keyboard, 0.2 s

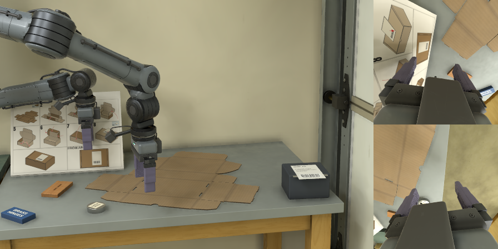R -132 549 1487, -3 100 7, 32 7 -95, 94. L -344 537 1837, 0 100 0, 12 0 -99, 94. Base. Camera 1471, -1 26 97, 100 3 0

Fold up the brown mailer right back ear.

R> d47 r4 s12 i2 q5 l3
